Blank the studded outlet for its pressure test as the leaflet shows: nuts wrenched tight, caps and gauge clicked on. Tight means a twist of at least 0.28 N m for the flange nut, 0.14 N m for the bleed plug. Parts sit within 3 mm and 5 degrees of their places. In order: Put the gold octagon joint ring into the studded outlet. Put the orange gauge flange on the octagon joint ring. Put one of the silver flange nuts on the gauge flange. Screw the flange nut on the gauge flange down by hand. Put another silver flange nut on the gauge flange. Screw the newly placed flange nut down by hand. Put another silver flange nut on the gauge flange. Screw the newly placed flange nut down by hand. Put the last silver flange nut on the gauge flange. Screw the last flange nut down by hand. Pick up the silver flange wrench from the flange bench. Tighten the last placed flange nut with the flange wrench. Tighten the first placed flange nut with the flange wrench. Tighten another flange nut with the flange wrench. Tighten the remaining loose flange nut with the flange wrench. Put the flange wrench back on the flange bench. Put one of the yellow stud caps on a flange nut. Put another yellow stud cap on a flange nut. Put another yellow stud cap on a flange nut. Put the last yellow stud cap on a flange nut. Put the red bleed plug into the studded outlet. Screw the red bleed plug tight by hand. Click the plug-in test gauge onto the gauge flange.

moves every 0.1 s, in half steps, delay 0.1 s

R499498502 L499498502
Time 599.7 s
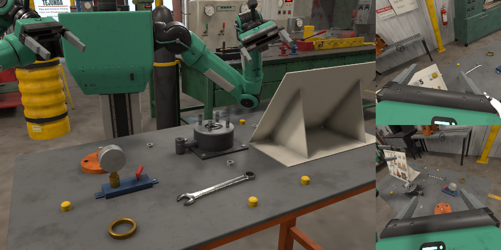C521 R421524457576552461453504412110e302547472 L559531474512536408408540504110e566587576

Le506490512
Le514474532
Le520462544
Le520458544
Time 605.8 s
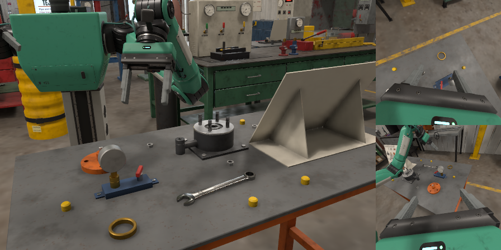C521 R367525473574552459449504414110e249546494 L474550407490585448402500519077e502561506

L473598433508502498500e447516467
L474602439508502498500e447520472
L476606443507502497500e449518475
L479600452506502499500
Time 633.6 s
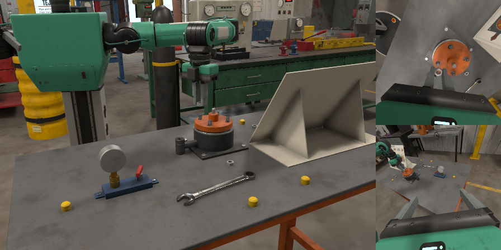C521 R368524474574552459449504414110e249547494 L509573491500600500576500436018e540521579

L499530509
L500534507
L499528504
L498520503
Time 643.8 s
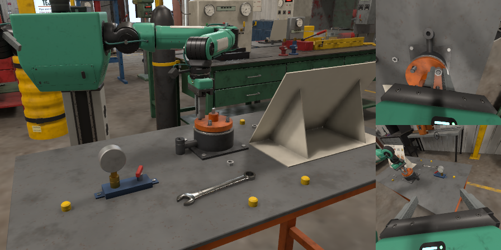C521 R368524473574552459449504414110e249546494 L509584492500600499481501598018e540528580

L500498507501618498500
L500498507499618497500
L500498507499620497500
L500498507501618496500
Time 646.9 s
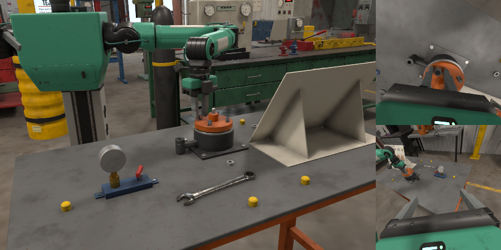C521 R368524474574552459449504414110e249546494 L509584492500600500572501569027e540528580

L498496503499384502500
L497498505499384502500
L499498504500384500500
L499498504499384502500
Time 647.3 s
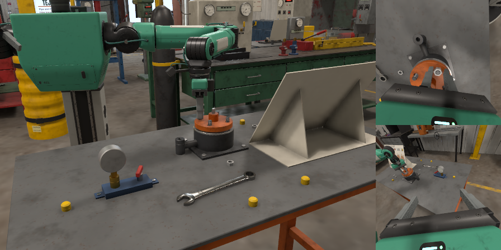C521 R368524474574552459449504414110e249546494 L509584492500600499495500600027e540527580

L499496504499384502500
L499498504499384502500
L501498503500384500500
L498498503500384500500
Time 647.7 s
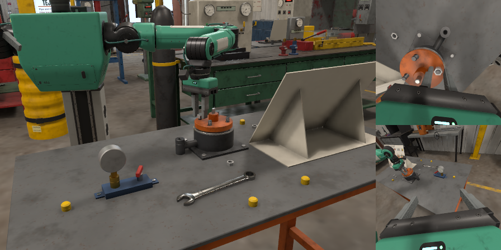C521 R368524474574552459449504414110e249546494 L509584492500600500421500561027e540528580

L499496504500384500500e503490499
L498498506499384502500
L499498504499384502500
L499496504499384502500
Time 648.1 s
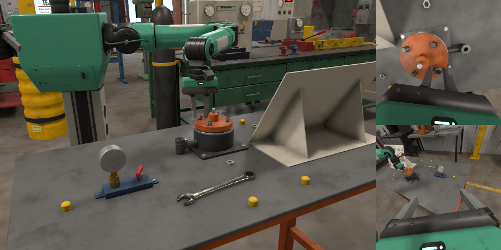C521 R368525474574552459449504414110e249547493 L509584492500600500402500480027e540526580

L499496504500386500500
L497498505499386502500
L499498504500384500500
L499500504499384502500
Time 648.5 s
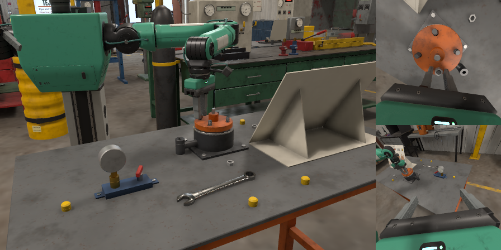C521 R368524474574552459449504414110e249547493 L509584492500600500451500413027e540525580

L501496506500388500500
L498498506499414502500
L498496506500444500486e501498503
L498498506500472500500
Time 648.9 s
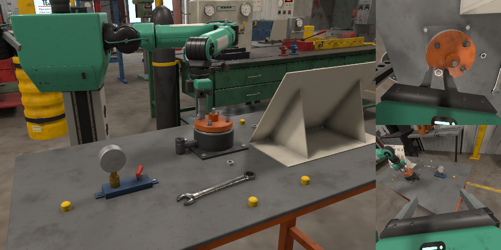C521 R368524474574552459449504414110e249547493 L509584492500600500520500402027e540526580

L499496504500490500500
Le499498502
L498498506500506500500
L498498506500538500500e500500500
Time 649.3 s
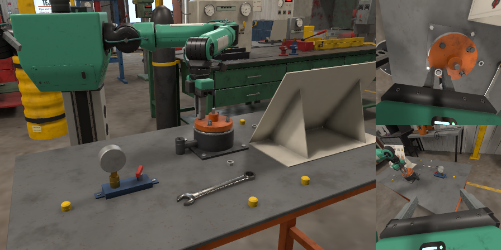C521 R368524474574552459449504414110e249547494 L509584492500600500539500408018e540524580

L498498506500574500500e500500500
Re502502501 L498498506501600498500e500498500
L498498506501610498500
L498498506501616498500
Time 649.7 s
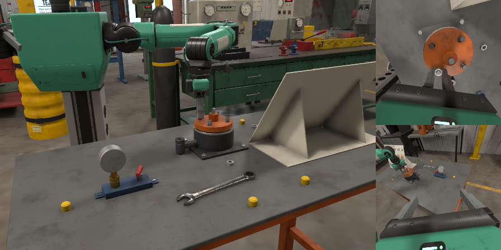C521 R368525474574552459449504414110e249547494 L509584492500600500493500400018e540525580

L498498506499616497500
L498498506499618497500
L498498506499616497500
L498498506501616498500
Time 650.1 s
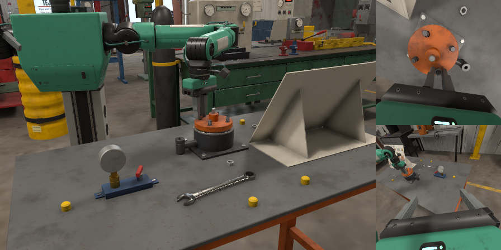C521 R368524473574552459449504414110e249547494 L509584492500600500420500440018e540526580

L498498506501616498500
L498498506499616497500
L498498506499616497500
L498498506501618496500
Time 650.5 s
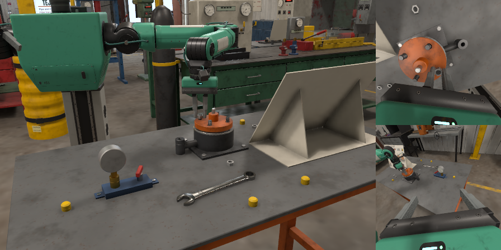C521 R368524474574552459449504414110e249547494 L509584492500600499402500521018e540527580

L498498506501616496500
L498498506501616498500
L498498506501616498500
L498498506499616497500
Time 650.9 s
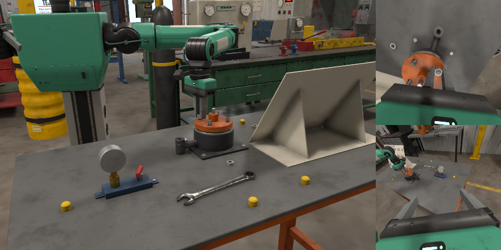C521 R368524474574552459449504414110e249547494 L509584492500600499453500588018e540527580

L498498506499616497500
L498498506501614498500
L498498506501614498500
L498498506499616497500
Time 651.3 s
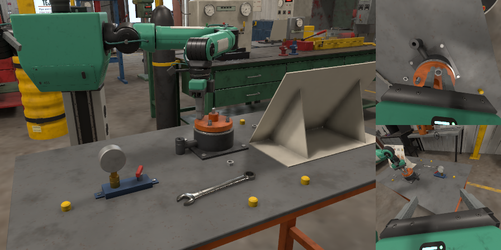C521 R368524473574552459449504414110e249547494 L509584492500600499525501597018e540528580

L498498506499616497500
L498498506499616497500
L498498506499612497500
L498498506501588498500
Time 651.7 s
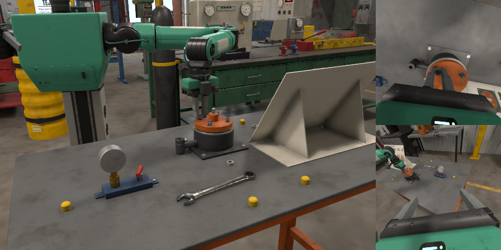C521 R368524473574552459449504414110e249547494 L509584492499600499594501535018e540529580

L498498506501558498510
L498498506501528498509
L498498506501510498500
hold
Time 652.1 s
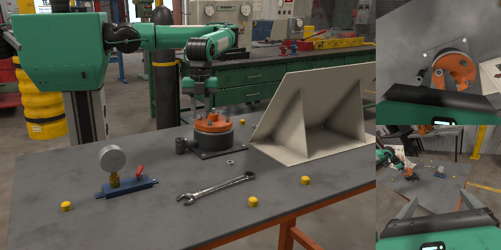C521 R368524474574552459449504414110e249547494 L509585492499600500599501488027e540526580

hold
L501496506
hold
hold
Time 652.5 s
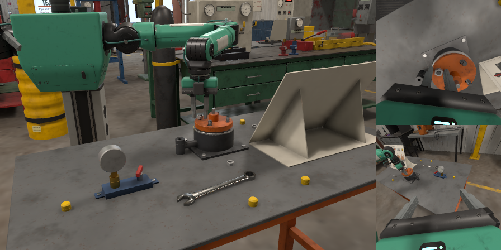C521 R368524474574552459449504414110e249547494 L509585492500600500599500487027e540525580

hold
hold
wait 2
Le501502503
Le501504503
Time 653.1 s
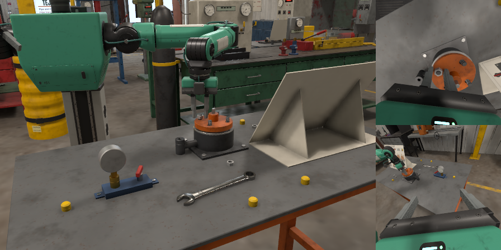C521 R368524474574552459449504414110e249547494 L509585492500600500599500487027e540526580

Le501500503
Le501494503
Le501494503
L498498506
hold
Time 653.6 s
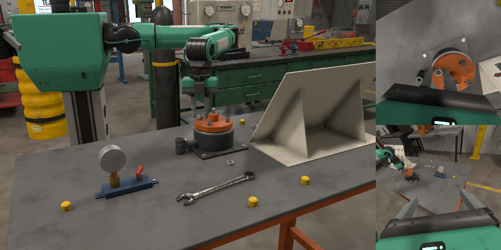C521 R368524474574552459449504414110e249547493 L509584492500600500599500487027e540527580

L499498504498494499500
L499498504500462500500e500496500
L499498504499426502500e503488499
L499496504499402502500
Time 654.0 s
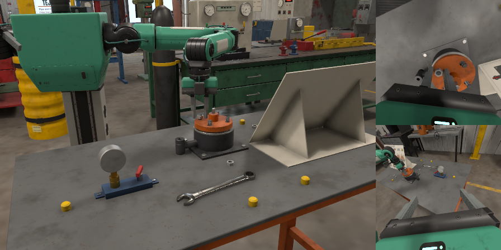C521 R368524474574552459449504414110e249547493 L509585492500600499600500492027e540529580

L498498506499390502500
L501496503500384500500
L499496502500384500500
L499496502499386502500
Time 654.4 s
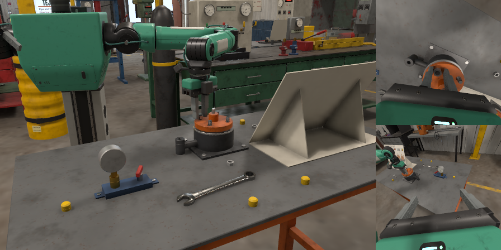C521 R368524474574552459449504414110e249547494 L509585492500600500572500570027e540528580

L498498503499384502500
L499498504499384502500
L499498504499384502500
L498498503499384502500
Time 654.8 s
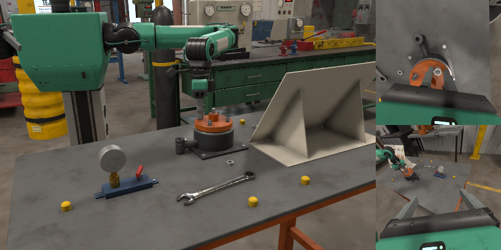C521 R368524474574552459449504414110e249547494 L509584492500600500495500600027e540528580

L499498504500384500500
L499496504500384500500
L498498503499386502500
L498498503499384502500
